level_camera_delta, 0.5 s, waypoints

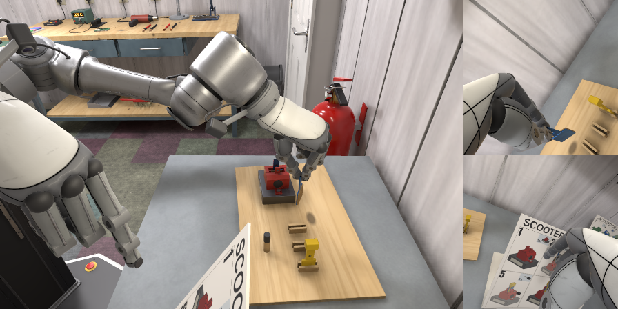R -155 228 199, 0 100 0, 88 0 -48, 74, tips 9 -10 133, 17 112 134, 7 47 80, -11 44 71. L 112 338 414, 15 97 20, -94 7 35, 0, tips 17 -42 135, 19 -54 135, 7 -48 68, -11 -46 61. Camera 507, -2 58 82, 100 4 0

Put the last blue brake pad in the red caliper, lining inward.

R500500501500500500499t500500500i500500500m500500500r500499501 L495500535501434500500t503478492i503520491m500500500r500501501
